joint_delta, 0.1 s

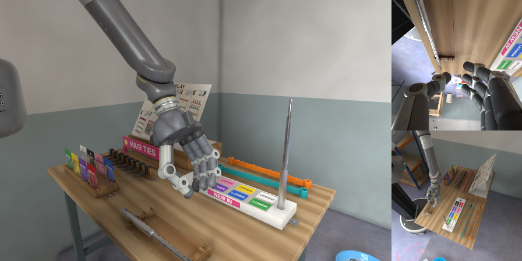R joints -25 57 -43 124 12 29 -3, 391 -219 133, -27 -42 -86, 86 -51 -2, 25, tips 0 -25 176, 30 23 178, 0 23 178, -30 23 178. Torso joints 869. Base. Camera -41 -343 375, 93 26 -25, 26 -96 -1

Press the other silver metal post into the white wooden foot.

R589414578573547402453500t500501500i500501500m500500500r500500500 B500500500
